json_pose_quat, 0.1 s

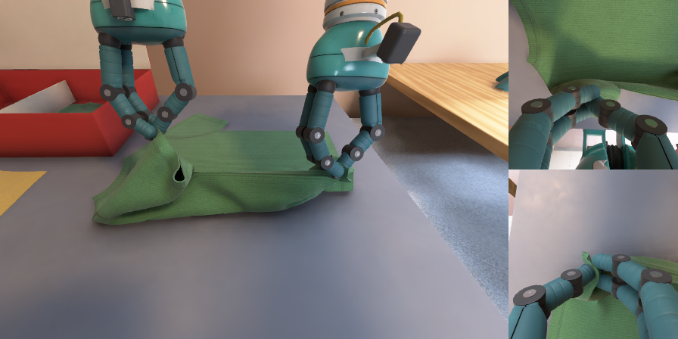R 414 -103 871, -38 0 -92, -18 98 8, 0, tips 0 -6 142, 12 7 144, -12 7 144. L 438 115 912, -27 0 -96, 0 -100 0, 0, tips 0 1 142, 12 -1 143, -12 -6 145. Base. Head 0 38. Camera 194 0 1035, 79 0 -62, 0 -100 0
{"right": {"position": [0.414, -0.103, 0.871], "rotation": [0.195, 0.096, -0.976, -0.021], "gripper": 0.000, "thumb": [0.000, -0.006, 0.142], "index": [0.012, 0.007, 0.144], "middle": [-0.012, 0.007, 0.144]}, "left": {"position": [0.438, 0.115, 0.912], "rotation": [0.000, -0.991, -0.001, 0.137], "gripper": 0.000, "thumb": [0.000, 0.001, 0.142], "index": [0.012, -0.001, 0.143], "middle": [-0.012, -0.006, 0.145]}, "base": [0.000, 0.000, 0.000], "head": [-0.001, 0.664]}

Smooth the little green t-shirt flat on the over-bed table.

{"right": {"position": [0.421, -0.102, 0.867], "rotation": [0.212, 0.096, -0.972, -0.023], "thumb": [0.000, 0.009, 0.134], "index": [0.012, -0.005, 0.138], "middle": [-0.012, -0.005, 0.139]}, "left": {"position": [0.455, 0.115, 0.902], "rotation": [0.000, -0.989, -0.001, 0.149], "thumb": [0.000, -0.012, 0.134], "index": [0.012, 0.008, 0.138], "middle": [-0.012, 0.008, 0.138]}, "head": [-0.004, 0.664]}
